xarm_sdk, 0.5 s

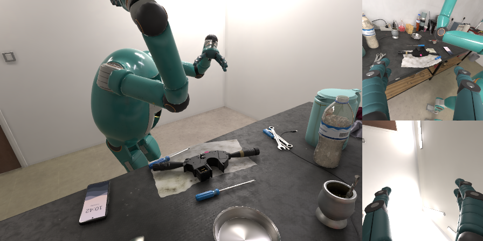R 221 -362 638, -65 53 55, 41 -36 83, 126, tips 0 -75 146, 12 74 147, -12 74 147. L 421 49 300, 11 -91 -41, -96 -20 18, 126, tips 0 75 145, 12 -74 147, -12 -74 147. Camera 582 -973 493, -28 86 -42, 96 28 -8
right.set_servo_cartesian([220.7, -362.2, 637.8, 56.5, 1.0, -129.8])
right.set_gripper_position(850)
right.move_thumb(0.0, -75.0, 145.5)
right.move_index(11.5, 73.8, 146.7)
right.move_middle(-11.5, 73.8, 146.7)
left.set_servo_cartesian([421.0, 49.1, 299.6, 155.7, -63.6, -56.3])
left.set_gripper_position(850)
left.move_thumb(0.0, 75.2, 145.4)
left.move_index(11.5, -74.1, 146.5)
left.move_middle(-11.5, -74.1, 146.5)

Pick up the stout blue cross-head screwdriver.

right.set_servo_cartesian([347.7, -313.4, 625.1, 58.6, -19.1, -163.3])
right.move_thumb(0.0, -74.9, 145.6)
right.move_index(11.5, 73.6, 146.8)
right.move_middle(-11.5, 73.6, 146.8)
left.set_servo_cartesian([421.0, 49.1, 299.7, 155.7, -63.5, -56.4])
